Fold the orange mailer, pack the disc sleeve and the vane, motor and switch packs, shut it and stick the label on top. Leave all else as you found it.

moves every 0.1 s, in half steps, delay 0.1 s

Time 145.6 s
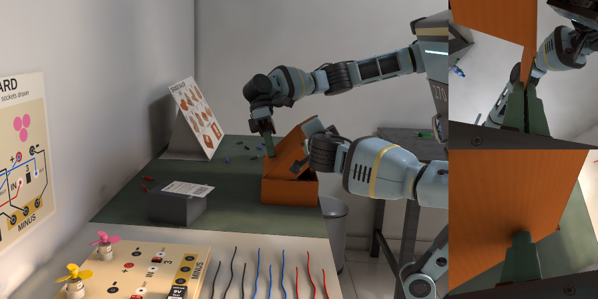C515 R534584542517582445476449417000e593537609 L562564525511500599449414506002e613563420

R502508499502498506500 L510536499510498575500
R504508499502498506500 L508538499511498577500
R504508499500500506500 L504538501511498577500
R504508499 L500536500511498577500
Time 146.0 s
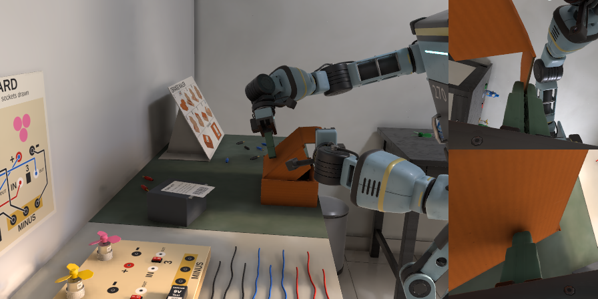C515 R534585542514583445479449417000e593538611 L565571525511500599500400500002e619570423

R502508499501500504500 L496534501510498575500
R502510499502500506500 L494534502510498575500
R504510499502500506500 L492532503512498574500
R504510501502500506500 L489530504512498574500
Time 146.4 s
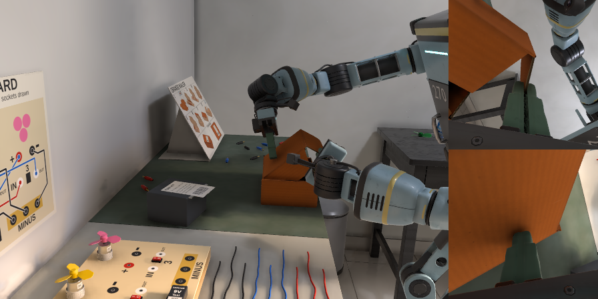C515 R535586542510583445481448417000e594539614 L565580525511501599558419494002e623578430

R503510501 L487524504511498570500
R503510501501500504500 L489520504509498560500
L498508501505500522500
R500508500501500502500 L511494501499500477500
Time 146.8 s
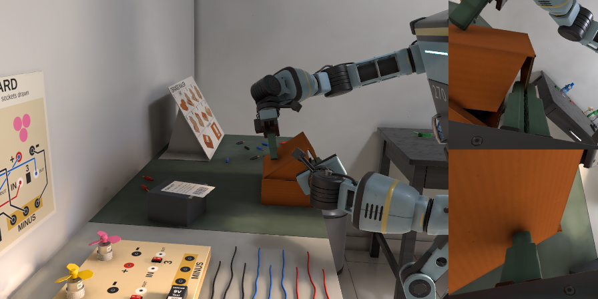C515 R536586542508584446482448417000e595539615 L563585525511501599586450491002e624581434

L516486499496502449500
R498506501 L518480498494502437513
L516478499494502432500
L514478497494502432500
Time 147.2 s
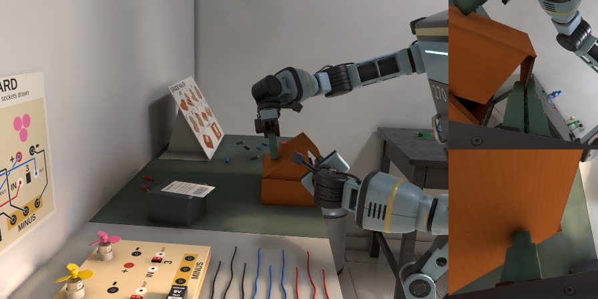C515 R536586542508584446482448417000e595539615 L566583525510501599567426494003e625579430

R498504501 L508484485494502443500
L501486470495502460500
L497490461497500472500
L497490459496502480485
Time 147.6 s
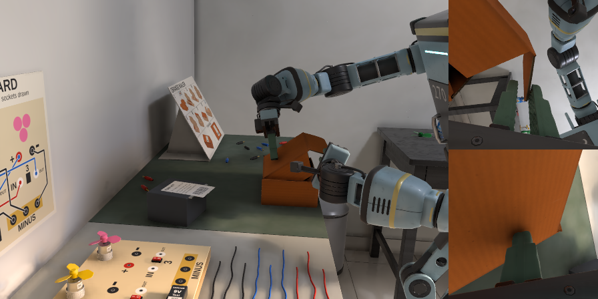C515 R536586542508584446482448417000e595539615 L568579521511500599528404497015e625573422

L504476482474520498500e464468487
L508456510447542518500e418466521
L511466545454536520500e421484547
L513494571478516509500e454508551
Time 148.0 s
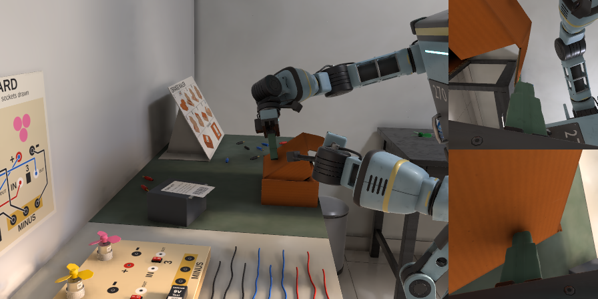C515 R535586542508584446482448417000e595539615 L568572519528524593532406515000e613568425

L515516569497504509500
L506524549502500518500
R498504501 L499528523506498536500
L497528509507498552500
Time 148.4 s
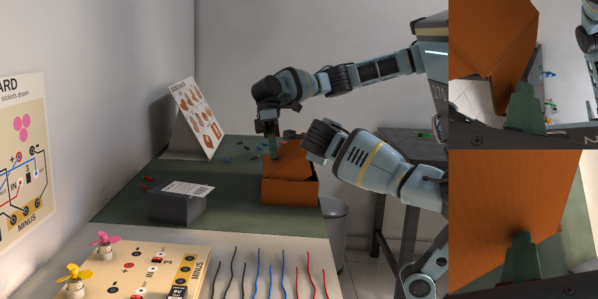C515 R535586542508584446482448417000e595539615 L570575531529531591539410518000e611571431

L492528503508498563500
L488526502508500567500
L484524501508500569500
L480522503509498571500
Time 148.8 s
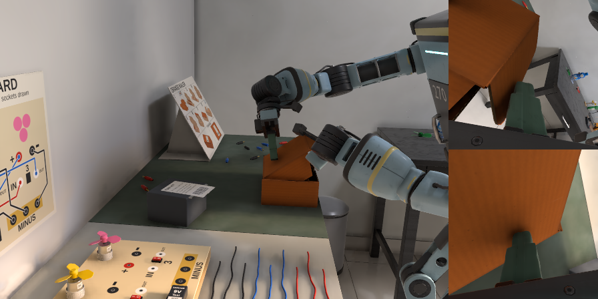C515 R535586542508584446482448417000e595539615 L569581532514536592574435514000e616574430

L478518503511498570500
L478514503510498568500
L476510504509498566500
L476506504508498561500
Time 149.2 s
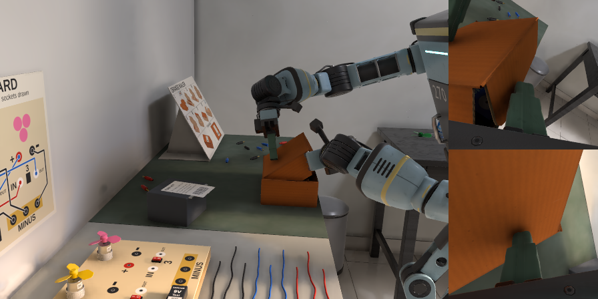C515 R535586542507584446482448417000e595539615 L565585533494531595598486511000e625578430

L482502502505498540500
L490500501
hold
L496498501500500500500
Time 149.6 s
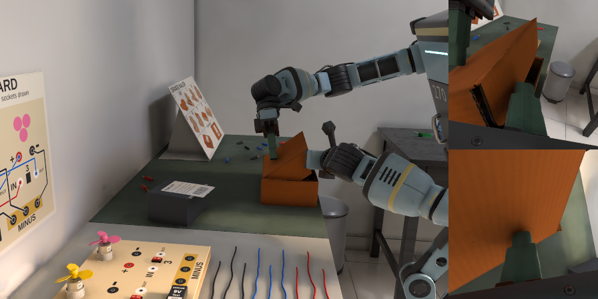C515 R535586542507584446482448417000e595539615 L562586533487527595599509511000e627580431

L498498501
L506498500
R502504499499500498500 L518500498
R500504500501500496500 L532500494
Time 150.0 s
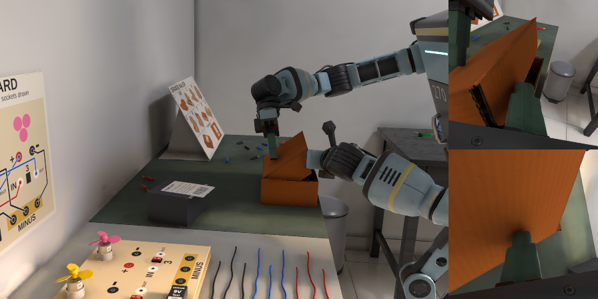C515 R535586542507584446482447417000e595539615 L564585533487527595599510511000e628580430

R498502501500500494500 L540500489
R496498499500500494500 L546502480
R496496499499500492500 L547500478
R496494499499500492500 L553492495492506490500
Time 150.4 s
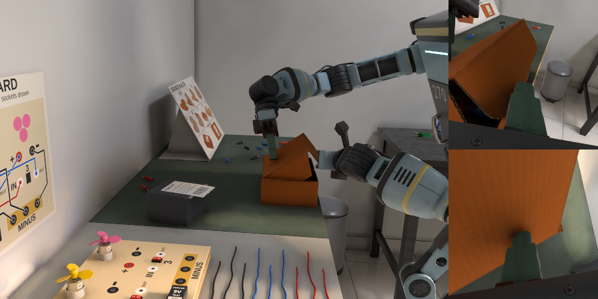C515 R535586542511583445480448417000e594538612 L573585530487527595599510511000e636578424

R496498499500500494500 L558484521482514477500
R496498501499500496500 L560472535472518465500
R498500501499500496500 L564464534465520459500e425488527
L566462527460520456500
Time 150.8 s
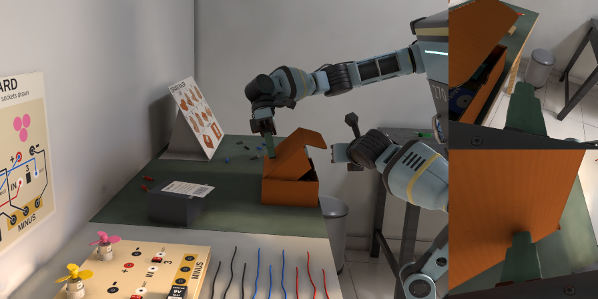C515 R534585542515582445478449417000e593538610 L583582533499539592600495503000e629576423

L567462524456520458540
L566466520451522461540
L566472516444524466540
L560486510439526476540
